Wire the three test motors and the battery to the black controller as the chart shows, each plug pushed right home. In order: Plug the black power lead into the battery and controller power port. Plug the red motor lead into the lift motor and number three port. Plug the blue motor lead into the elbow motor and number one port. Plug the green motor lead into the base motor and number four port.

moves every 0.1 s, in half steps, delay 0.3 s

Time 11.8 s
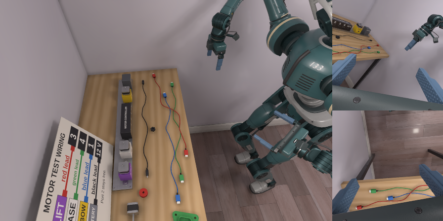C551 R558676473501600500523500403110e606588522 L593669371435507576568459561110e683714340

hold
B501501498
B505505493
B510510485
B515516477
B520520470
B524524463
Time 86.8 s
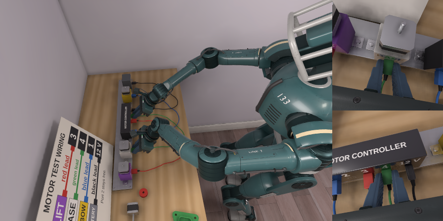C551 R455724426435575494490500600017e553665469 L461724377441581495492500600017e533650322

R500502500
R499502499500500500510 L500500500500500500510
R499502499500500500508 L500500500500500500508
hold
hold
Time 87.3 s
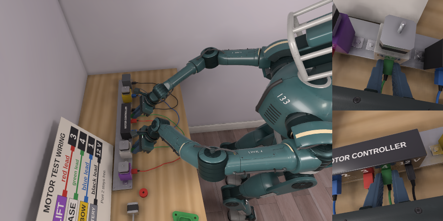C551 R455724426434575494490500600017e553666469 L461724377441580495492500600017e533650322

R501494501 L501494499e499490501
R513472503e503480521 L513472501e499474492
R526444504 L526446504e502460483
R541420505 L541424505e505446473
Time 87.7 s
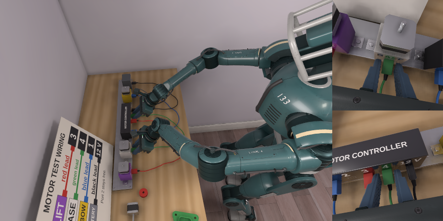C551 R455725426434575494490500600025e553666469 L461724376441580495492500600025e533650322

R553412504500500500535 L551416505501500499535
R561414506 L560416505
R564418506 L566420507
R561430506 L564432506
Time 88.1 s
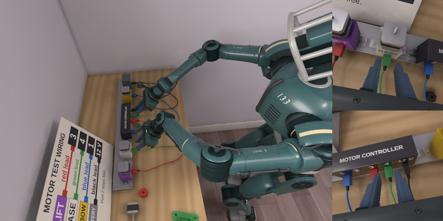C551 R462712427434575494490500600025e555660476 L467712377440580495492500600025e534642318

R554438505 L554442505
R543452503 L544454504
R533464502 L533466502
R518480500 L517480502
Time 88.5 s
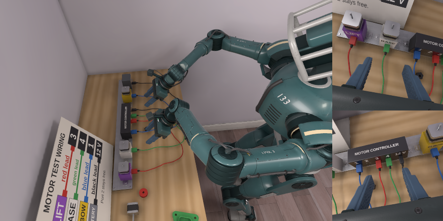C551 R475696428434575494490500600057e560652487 L480696378440580496493500600060e536631312

hold
L500500500
hold
hold
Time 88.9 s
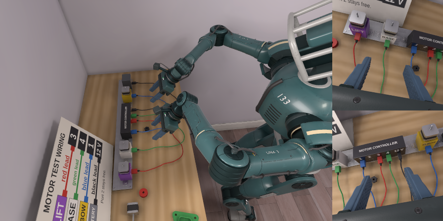C551 R481690428434575494490500600060e563648491 L486690378441580496492500600060e538627310

hold
hold
hold
hold
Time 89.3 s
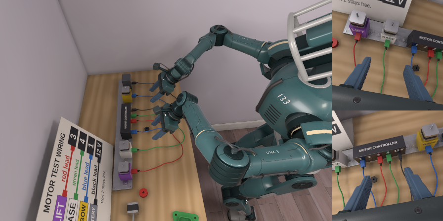C551 R480690428434575494490500600060e563648491 L486690378441580496492500600060e538627310

hold
hold
hold
hold
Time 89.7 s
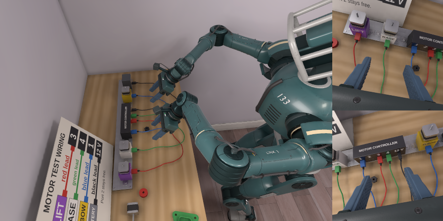C551 R480690428434575494490500600060e563648491 L486690378441580496492500600060e538627310

done
